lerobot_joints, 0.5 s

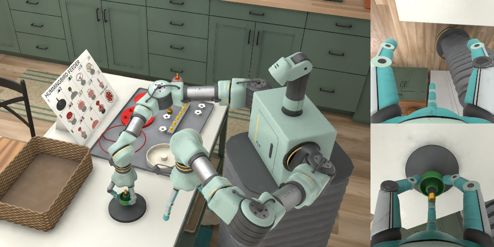R joints 87 25 -105 76 -115 87 33, 578 -158 68, 0 0 -100, -99 14 0, 50, tips 0 -33 146, 28 16 146, -30 16 146. L joints 109 36 -86 111 -112 121 -54, 429 144 324, 0 0 -100, 0 -100 0, 142, tips 0 82 147, 71 -41 147, -71 -41 147. Torso joints 387. Base. Camera 690 1013 1362, -22 -75 -63, -96 27 1
{"right_j1.pos": 87.0, "right_j2.pos": 25.3, "right_j3.pos": -104.9, "right_j4.pos": 76.0, "right_j5.pos": -114.5, "right_j6.pos": 87.4, "right_j7.pos": 33.2, "right_grip.pos": 35, "right_thumb_x.pos": 0.0, "right_thumb_y.pos": -33.5, "right_thumb_z.pos": 145.9, "right_index_x.pos": 27.9, "right_index_y.pos": 16.0, "right_index_z.pos": 146.2, "right_middle_x.pos": -29.5, "right_middle_y.pos": 15.5, "right_middle_z.pos": 146.2, "left_j1.pos": 108.9, "left_j2.pos": 35.6, "left_j3.pos": -86.4, "left_j4.pos": 111.4, "left_j5.pos": -111.8, "left_j6.pos": 120.9, "left_j7.pos": -53.8, "left_grip.pos": 100, "left_thumb_x.pos": 0.0, "left_thumb_y.pos": 82.0, "left_thumb_z.pos": 146.6, "left_index_x.pos": 71.1, "left_index_y.pos": -41.0, "left_index_z.pos": 146.5, "left_middle_x.pos": -71.1, "left_middle_y.pos": -41.0, "left_middle_z.pos": 146.5, "t1.pos": 386.9, "forward.pos": 0.0, "left.pos": 0.0, "turn_left.pos": 0.0}

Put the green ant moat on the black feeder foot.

{"right_j1.pos": 87.9, "right_j2.pos": 25.3, "right_j3.pos": -104.9, "right_j4.pos": 76.4, "right_j5.pos": -114.2, "right_j6.pos": 88.2, "right_j7.pos": 33.1, "right_grip.pos": 43, "right_thumb_x.pos": 0.0, "right_thumb_y.pos": -40.1, "right_thumb_z.pos": 146.0, "right_index_x.pos": 34.4, "right_index_y.pos": 19.8, "right_index_z.pos": 146.4, "right_middle_x.pos": -35.5, "right_middle_y.pos": 19.3, "right_middle_z.pos": 146.4, "left_j1.pos": 108.9, "left_j2.pos": 35.6, "left_j3.pos": -86.4, "left_j4.pos": 111.4, "left_j5.pos": -111.8, "left_j6.pos": 120.9, "left_j7.pos": -53.8, "left_grip.pos": 100, "left_thumb_x.pos": 0.0, "left_thumb_y.pos": 82.0, "left_thumb_z.pos": 146.6, "left_index_x.pos": 71.1, "left_index_y.pos": -41.0, "left_index_z.pos": 146.5, "left_middle_x.pos": -71.1, "left_middle_y.pos": -41.0, "left_middle_z.pos": 146.5, "t1.pos": 386.8, "forward.pos": 0.0, "left.pos": -0.1, "turn_left.pos": 0.0}
